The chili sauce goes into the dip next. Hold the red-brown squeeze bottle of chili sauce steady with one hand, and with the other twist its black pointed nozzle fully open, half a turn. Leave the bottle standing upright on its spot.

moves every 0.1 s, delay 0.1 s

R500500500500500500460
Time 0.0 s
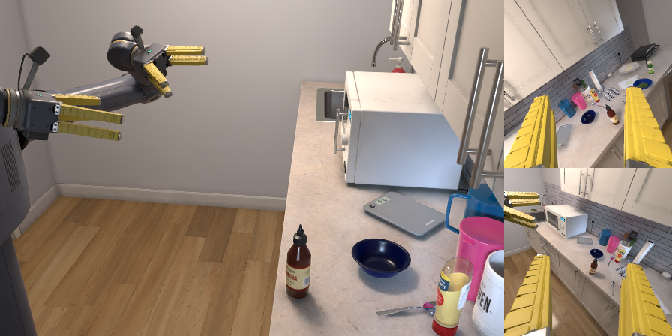C526 R433579466581529552555495417110e388602359 L459580546578507437440538430110e409621657

R507504502500502501460 L504507498500500501500
R519511504501505504460 L510519495499501502500
R533519507502508507500 L518533491498502503500
R543525509502511509460 L523542488498502504500
R548530511502514510460 L525547485498502505500
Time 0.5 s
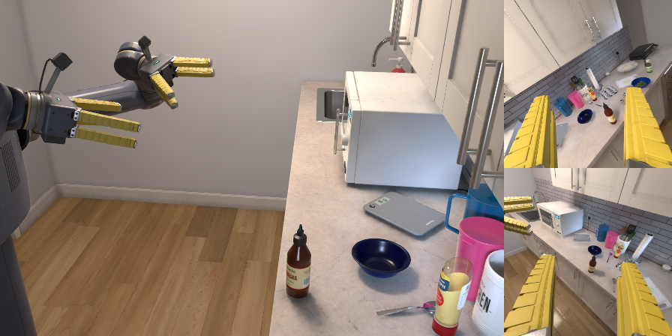C526 R442584468582534546549500413093e393603362 L464589544576508436437535430110e410626656

R549532511502515510460 L527549485497502506500
R548532512502515510461 L527550486497502505500e502534490
R547533511502515511500 L526549486497502505500
R546534512502515511500 L525549486498502505500
R545535513502516512500e528498533 L526549485498502506500
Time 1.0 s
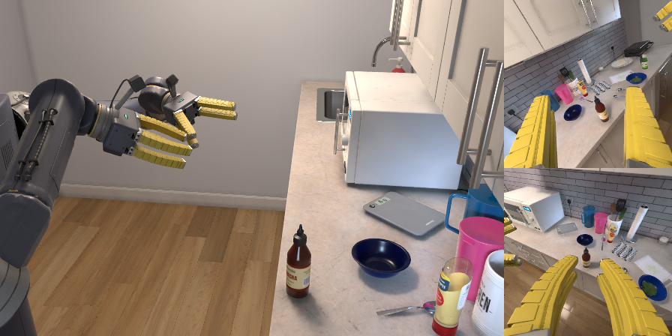C526 R466600474584548526525510404035e410603376 L478614536573512433432526431110e412644650

R544536514502516512500e524487533 L526549485498502505500
R543536515502516512500e520478533 L526549486497502505500
R542537515503517512500e518474535 L526549486497502505500
R540536516503517512500e519476539 L525548485497502506500
R538535518503517512500e521486543 L525549485498502506500
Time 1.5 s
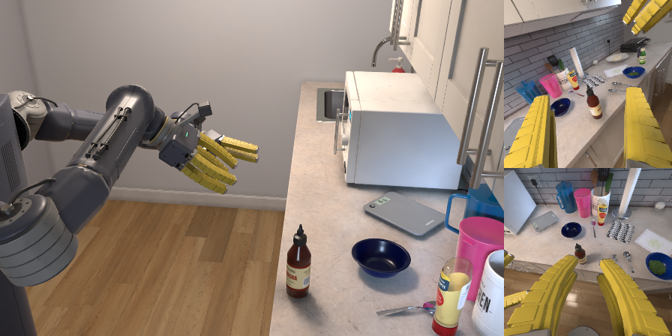C526 R488619481576565506494517402035e421597393 L491639528569516429427516433110e413660642

R536535519503516512500e521491546 L526549486498502505500
R534535520503516512500 L526549486498502505500
R532533521502516512500 L526549485497502506500
R529532523502516512500 L524547486497502505500
R526529523503515511500 L523544487498502505500e509505484
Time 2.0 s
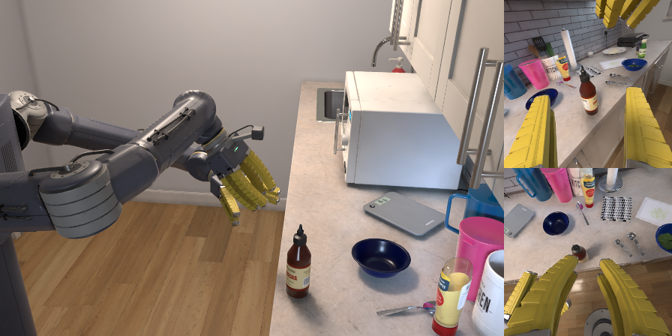C526 R506636491559580490463516408035e432594417 L504664521564519425423506436110e415670633

R521524520503513509500 L519536489499501504500e510500487
R515518515502509506500 L515526492499501503500
R509511509501505503500 L508516495
R503504504500502501500 L504506499500500501500
hold
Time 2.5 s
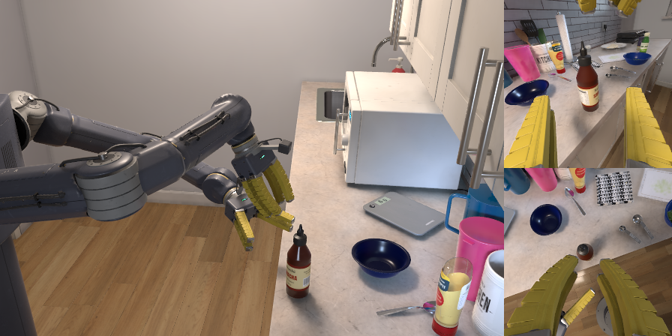C526 R514646499547587483446513417035e438599437 L512678516561520424422500438110e419670627

R500499500
L500500500
R504504501500500502500 L505506493
R508510502499500505500 L514514483
R513516503499500507500 L523520472
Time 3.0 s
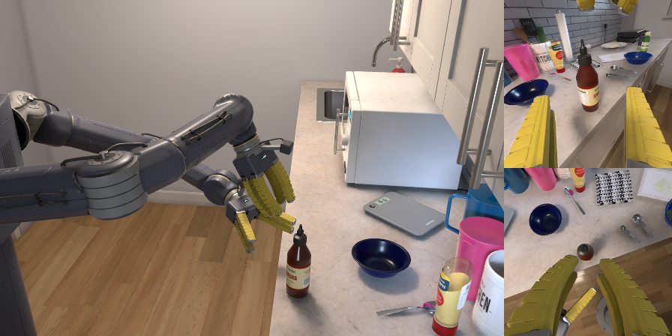C526 R515647499545588483446511417035e439599438 L513680515561521424422500437110e420671625

R514519503498500508500 L528521466
R514518503498500507500 L526518467
R512515503499500506500 L523513472
R509510502499500505500 L517509479
R505507501499500503500 L513504485
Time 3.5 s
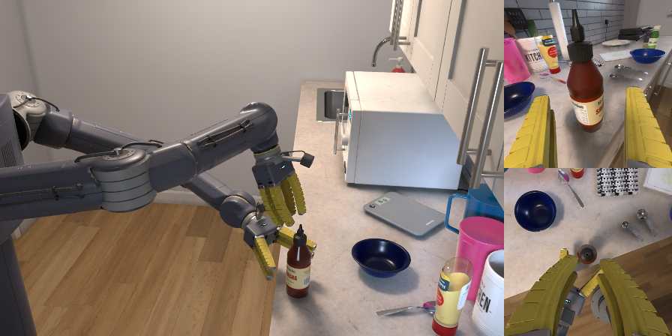C526 R522655501533592481445502417035e440604451 L526688499561521424422500438110e429670608

R503504501 L508503492
R501502500500500500500
hold
hold
R500501500 L500500500500500500460
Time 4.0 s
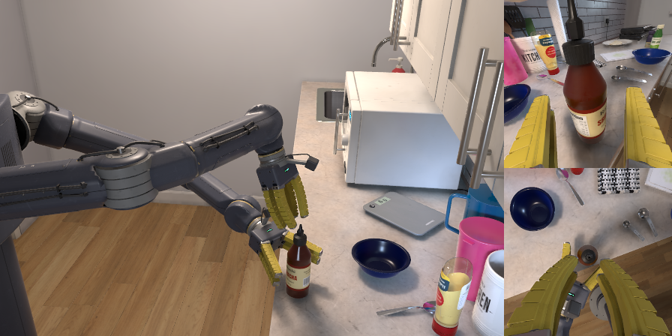C526 R523657501531593480445500416035e440605455 L528689496561521424422500437110e433668603

R501506499 L500500500500500500460
R503513498 L500500500500500500460
R503517498
R503517498
R502513498 L500500500500500500460
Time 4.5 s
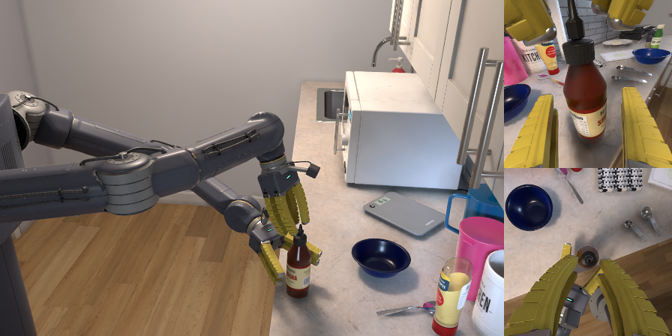C526 R524662500532593480445500416035e440608455 L528689496561521424422500437096e433668603

R502509498 L500500500500500500461
R501504499
R500502500
R500501500
hold
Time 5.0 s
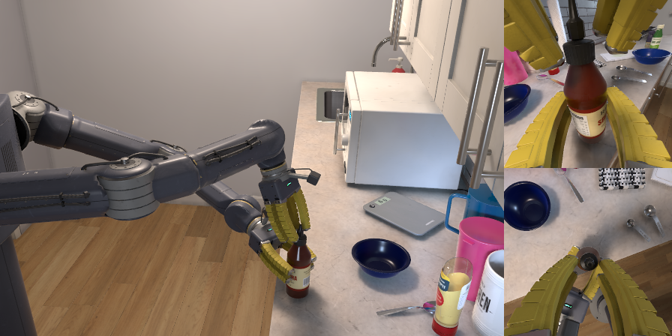C526 R524665500532593480445501416035e441610455 L528689496561521424422500437056e433668603

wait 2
R500500500499500501465
hold
R500500500
hold
R500500499500495500500
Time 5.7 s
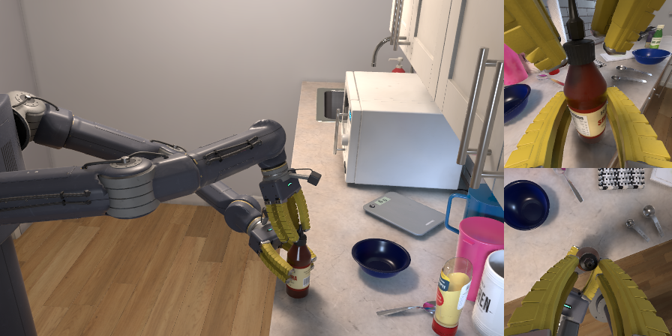C526 R524666500531593479445499416027e441610456 L528689496561521424422500437056e433668603

R499500499500489500500
R499501498500484500500
R499501498500481500500
R499502498500480500500
R499502498500479501500
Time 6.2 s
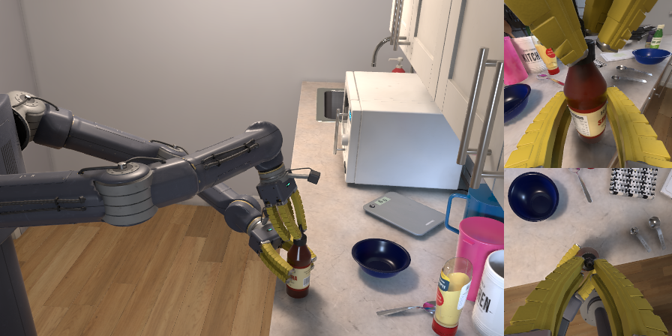C526 R524665499535593485462499407012e441610449 L528689496561521424422500437056e433668603

R500502498500479501500
R500502498500480501500
R500502497500480500500
R500502498500480500500
R500502498500479501500
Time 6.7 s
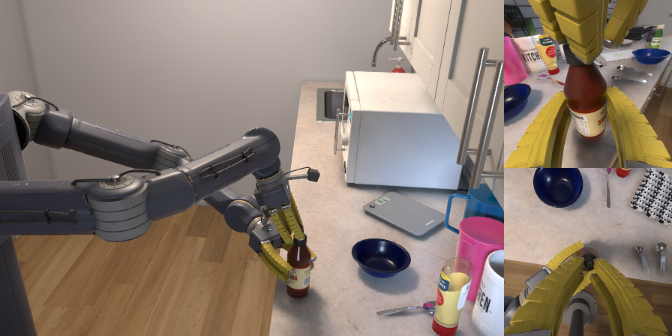C526 R524665498538593498497499400012e440612439 L528689496561521424422500437056e433668603

R500502498500479501500
R500501498500480501500
R501502498500480501500
R501502498500480501500
R501502498500479500500
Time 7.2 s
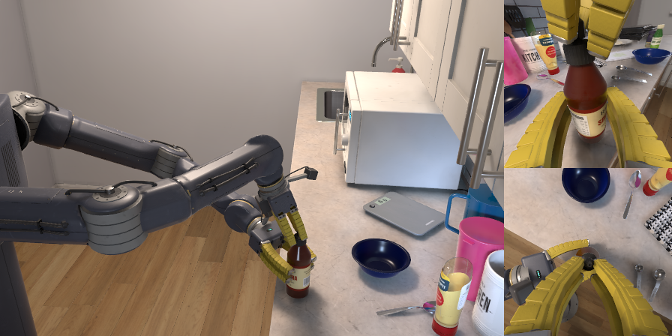C526 R524665497535593512532500405012e439613432 L528689496561521424422500437056e433668603

R501502498500480500500
R501502498500480500500
R501502498500480500500
R501502498500479500500
R502502498499479500500
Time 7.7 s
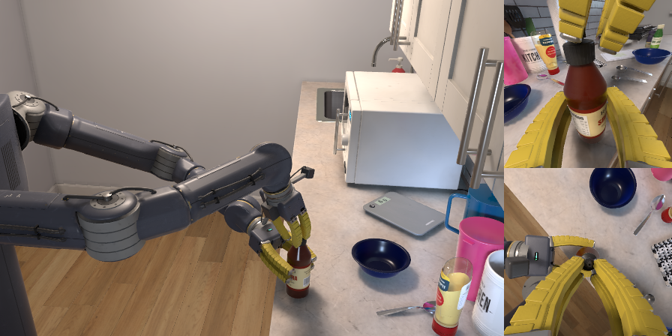C526 R525665496529593524563500422012e439615430 L528689496561521424422500437056e432668603

R502502499499480501500
R501502499499483501500
R501502499500486500500
R501502500500491500500
R500502500
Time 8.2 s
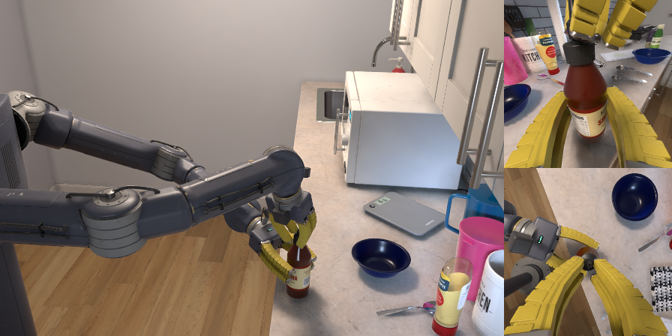C526 R525665495520593531584500446012e439615433 L528689496561521424422500437056e432668603

hold
hold
R500502500499500500522
hold
hold
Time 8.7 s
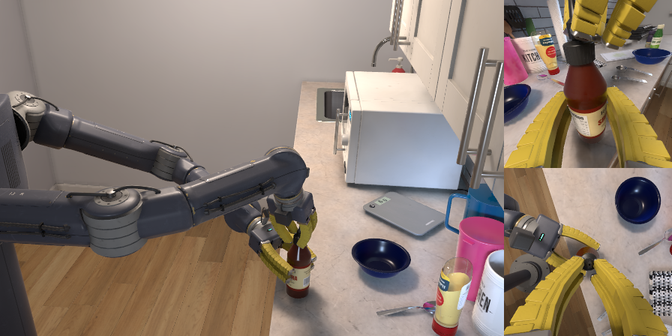C526 R525665495519593532586500449012e439615433 L528689496561521424422500437056e432668603

hold
hold
hold
hold
hold
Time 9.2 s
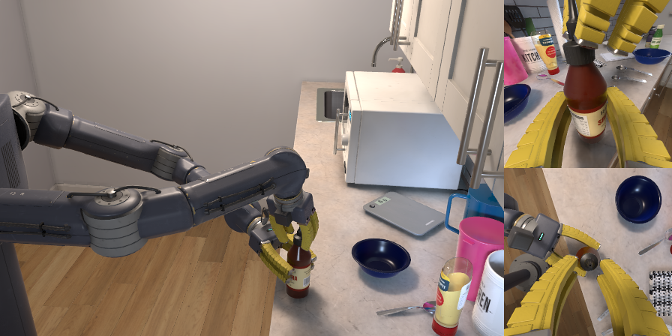C526 R525666495519593532586500449035e439615434 L528689496561521424422500437056e433668603

R500499500500503500500
R500499500500508500500
R499500501500514500500
R498501501500518500500
R498500502500520500500e499503493
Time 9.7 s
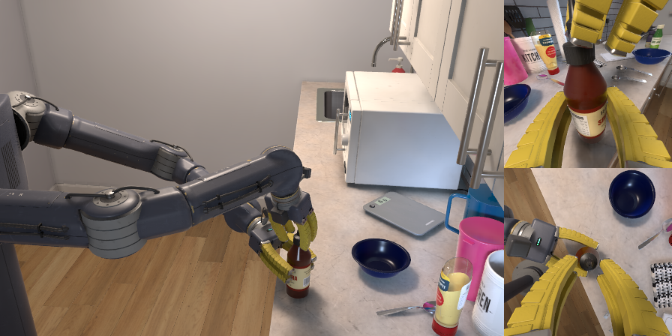C526 R525666495523593529578500438035e439615432 L528689496561521424422500437056e433668603

R498500502500521500500
R499500502500521500500
R499500501500520500500
R499500502500520500500
R499500502500521500500
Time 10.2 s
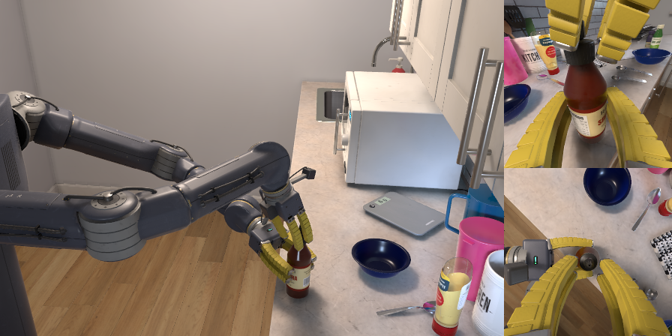C526 R524666496532593519551500414035e439615430 L528689496561521424422500437056e433668603

R499500502500521500500
R499500502500521500500
R499500503500520500500
R500500503500520500500
R500500502500521500500
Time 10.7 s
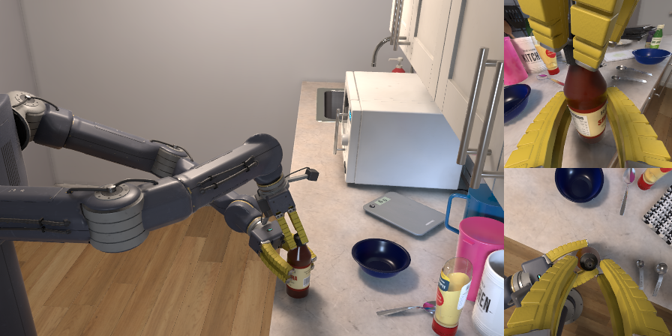C526 R524666497537593506517500401035e439613434 L528689496561521424422500437056e433668603

R500500502499521500500
R500500503499520500500
R500500502500520500500
R500500502500521500500
R500500502500521499500
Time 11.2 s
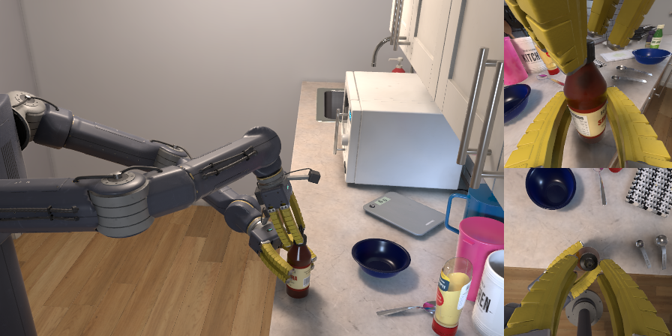C526 R524666498536593493480500402035e440611442 L528689496561521424422500437056e433668603

R500500503499520500500
R501500501499520500500
R501500502500519500500
R501500502500517500500
R501499501500512500500
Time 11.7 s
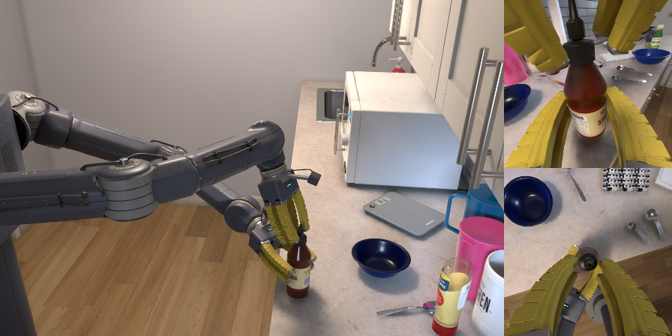C526 R524666499531593480447500415035e441610453 L528689496561521424422500437056e433668603

R501499501499506500500
hold
hold
R500500500501500499464
R500501499
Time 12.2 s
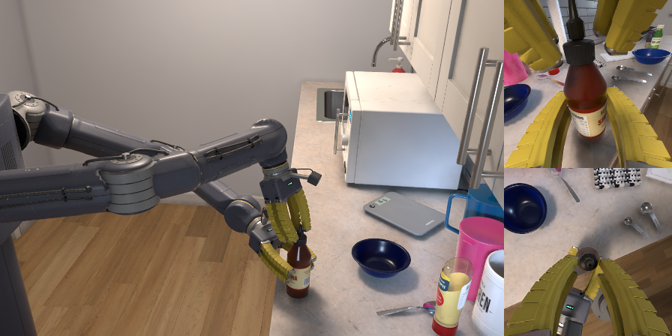C526 R525666500530593477441499419035e440610458 L528689496561521424422500437056e433668603

hold
R500500500500498500500
R499500500500494500500
R499500499500489500500
R499500498500484500500
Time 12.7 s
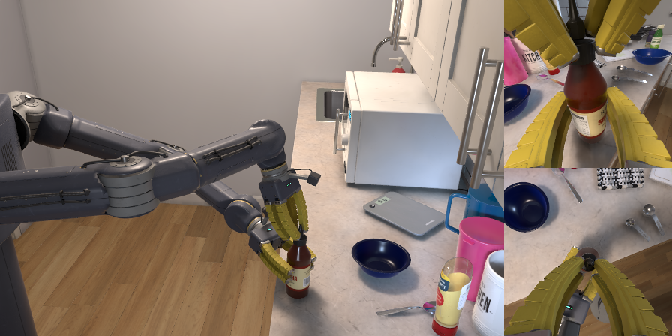C526 R524666499532593480445500416013e441610456 L528689496561521424422500437056e433668603

R499501498500481500500
R499501498500480500500
R499501498500480500500
R500502498500480500500
R500502497500480500500e499507482
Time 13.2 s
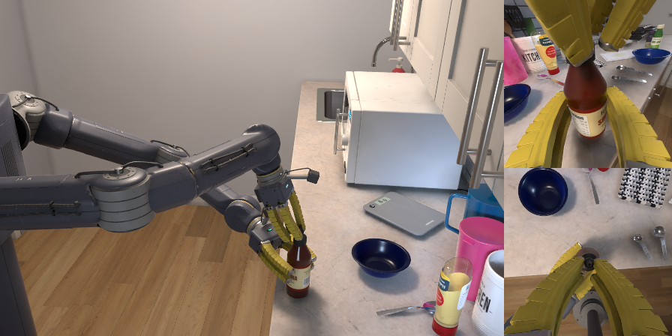C526 R524665499537592491475501403012e440610445 L528689496561521424422500437056e433668603

R500502497500480501500e499507483
R500501497500480501500e498506484
R500501498499480500500
R500502498499480500500
R500502498500480500500
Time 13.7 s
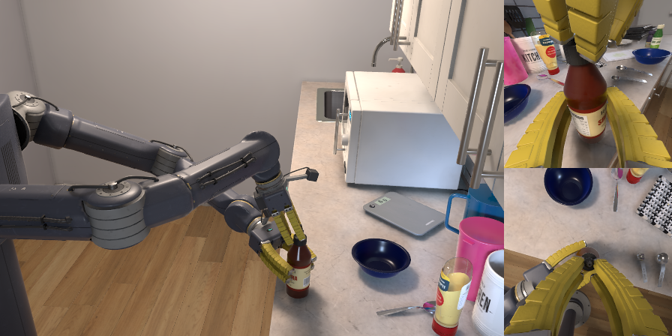C526 R524665497538592504510500400012e440613436 L528689496561521424422500437056e433668603

R500502498500480501500
R501502498500480501500
R501502498500480500500
R501502498500480500500
R501502498499480500500
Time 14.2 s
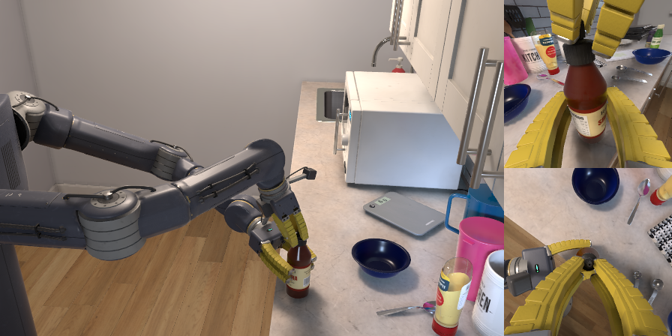C526 R524665496535592517544500410012e439614430 L528689496561521424422500437056e433668603

R501502498499480500500
R501502498499480500500
R502502498500480501500
R502502499500480501500
R502502499499481500500
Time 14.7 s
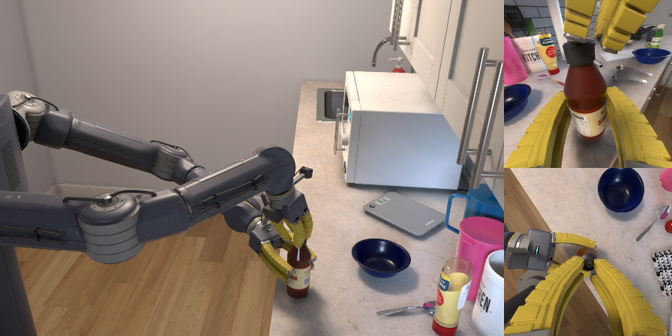C526 R525665496526592528572500431012e439615430 L528689496561521424422500437056e432668603

R501501499499481500500
R501501499499482500500
R501502499500485500500
R501502500500491500500
hold
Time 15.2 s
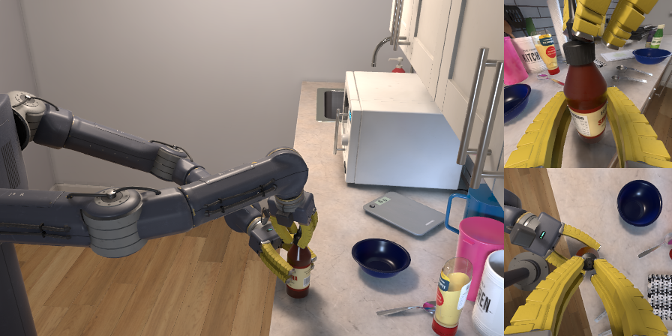C526 R526665495517592534589500455012e439615434 L528689496562521424422500437056e432668603

hold
hold
R500501500499500500528 L500500500500501500534
hold
hold
hold
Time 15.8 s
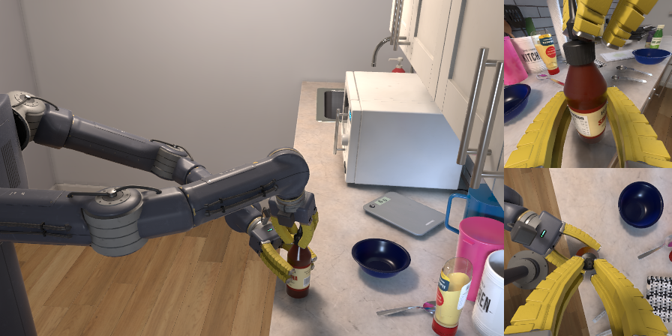C526 R526665495517592534589500455012e439615434 L529689496561521424422500437056e433667603

hold
L499499499
hold
R500500500
R499494499 L497498504
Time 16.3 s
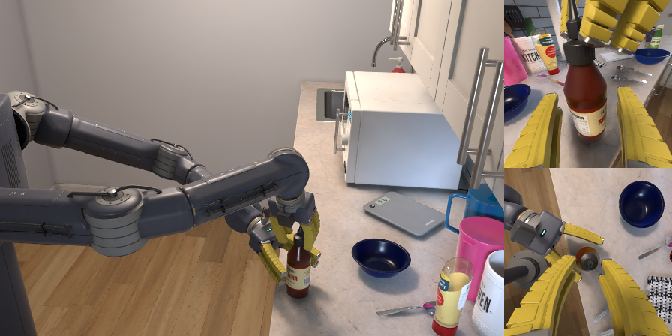C526 R526666495517593534590499456041e439615434 L528689496561521424422500438091e433667603

R498484497 L491495511
R495472495501500497500 L484491521
R489464494502500493500 L477488527
R481463492502500490500 L475486531e478508536
R472470492503500488500 L473485532e478504537
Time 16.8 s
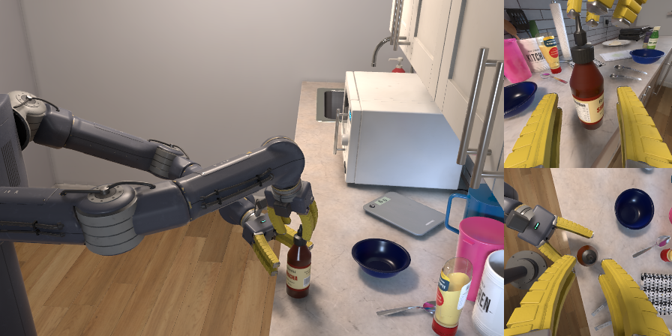C526 R524656493521591535589496456041e438610427 L523686504561521424422500437091e427671612

R467480492503500488500 L476486530e480500535
R467488492503499490500e482508453 L478489526e483497530
R475494494502499494500 L485492518499500500500e488496521
R488499497 L493496509
R497500500501500500500
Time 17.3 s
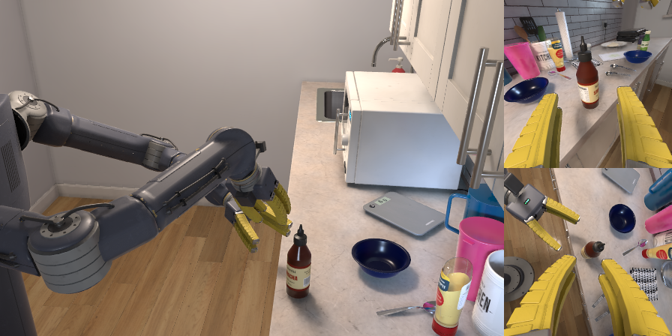C526 R509646489538584538587481455041e429610404 L511680518561521424422500437091e418672627

L500500499
hold
hold
hold
hold
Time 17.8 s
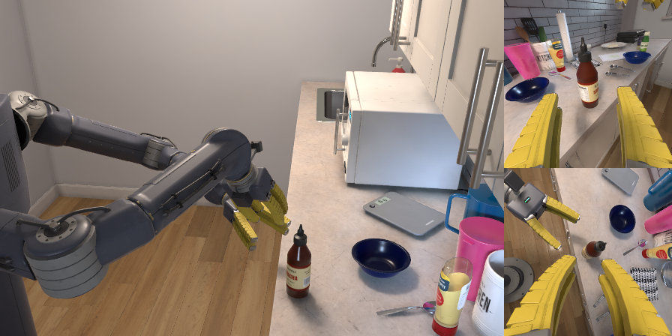C526 R508646489538584539587481455041e429610403 L511680518561521424422500437091e418671628

hold
hold
hold
hold
hold
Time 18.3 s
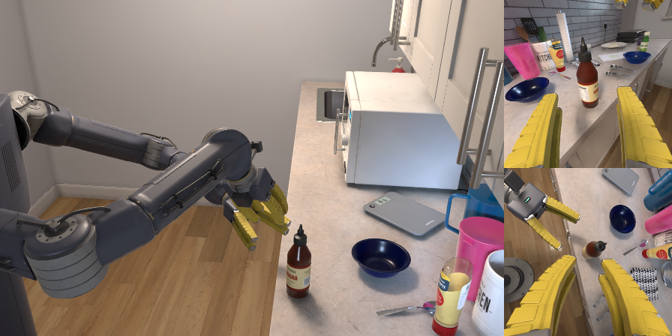C526 R508646489538584539587481455041e429610403 L511680518561521424422500437091e418671628

done
